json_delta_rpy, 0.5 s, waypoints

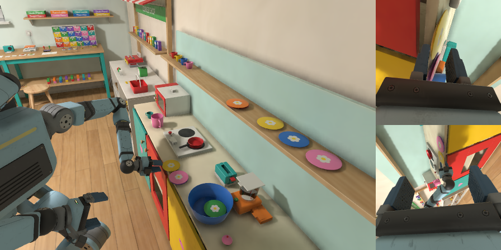R 441 58 212, 39 82 -42, -18 -38 -91, 94. L 402 541 23, 68 67 -28, 20 19 96, 30. Camera 932 -342 872, -33 80 -50, 92 38 1

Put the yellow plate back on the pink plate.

{"right": {"position": {"x": 0.1, "y": -0.1, "z": 0.0}}, "left": {"position": {"x": 16.2, "y": 15.1, "z": -15.2}, "rotation": {"roll": 1.5, "pitch": -1.1, "yaw": -0.1}, "grip": 0.00}}
